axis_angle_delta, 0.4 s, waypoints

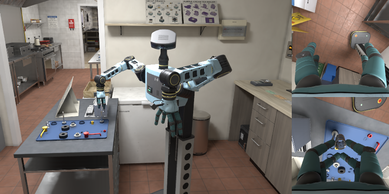R 319 -457 152, 1 0 -100, 16 99 0, 22, tips 19 -19 130, 19 19 131, -19 6 127, -19 -6 127. L 345 479 367, 0 0 -100, 0 -100 0, 112, tips 19 66 131, 19 -66 131, -19 -66 131, -19 66 131. Base. Camera 912 1260 820, -48 -82 -31, -87 50 1

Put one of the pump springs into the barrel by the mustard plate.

right position: -3.6 -12.4 3.9; rotation: 0.00 0.03 -1.00 30.9; gripper: 0.7; thumb: 0.0 0.9 -0.3; index: 0.0 -1.6 -0.6; middle: 0.0 -0.4 -0.2; ring: 0.0 0.4 -0.2
left position: 0.0 0.0 0.0; rotation: 0.35 -0.93 0.07 0.1
base: 0.0 0.0 0.0
